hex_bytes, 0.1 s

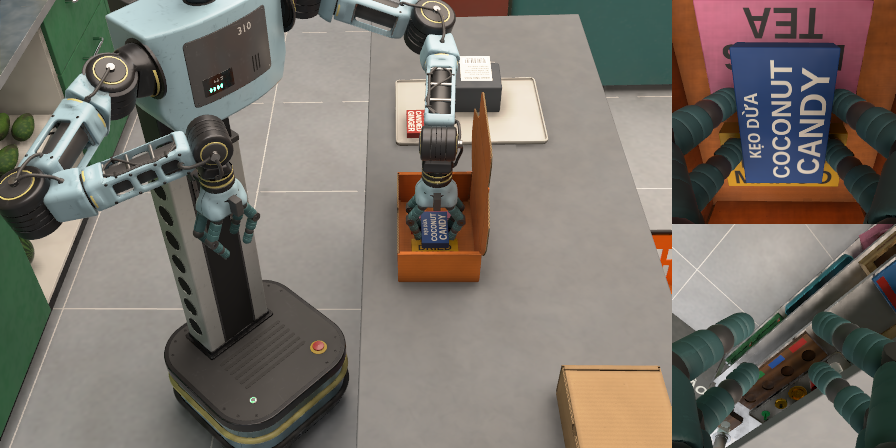R -247 1010 1045, 0 100 0, 71 0 70, 34, tips 19 -25 131, 19 25 131, -19 25 131, -19 -25 131. L 142 1175 1226, 0 100 0, 100 0 -5, 50, tips 19 33 131, 19 -33 131, -19 -33 131, -19 34 131. Base. Camera 2070, -4 68 73, 100 5 0

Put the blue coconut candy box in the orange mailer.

800800800800800800B208008008008008008008008008008008008008008008008008008008D180087380A8007408218007408228008AC821800800800
